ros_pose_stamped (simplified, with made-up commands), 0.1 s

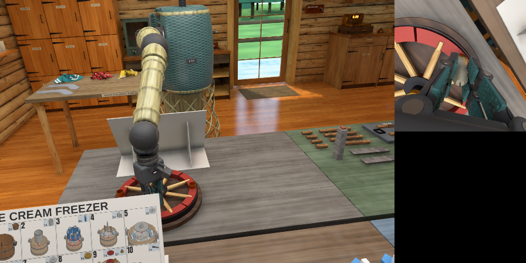R 1025 -331 115, 0 1 -100, 46 -89 -1, 18. Base. Camera 1771 -343 696, -88 20 -43, 24 97 -5
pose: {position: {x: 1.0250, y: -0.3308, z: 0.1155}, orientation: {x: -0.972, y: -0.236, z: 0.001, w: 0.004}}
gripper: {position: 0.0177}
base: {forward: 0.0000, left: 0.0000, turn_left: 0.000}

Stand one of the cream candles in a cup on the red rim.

pose: {position: {x: 1.0245, y: -0.3311, z: 0.1101}, orientation: {x: -0.972, y: -0.236, z: 0.001, w: 0.004}}
gripper: {position: 0.0139}
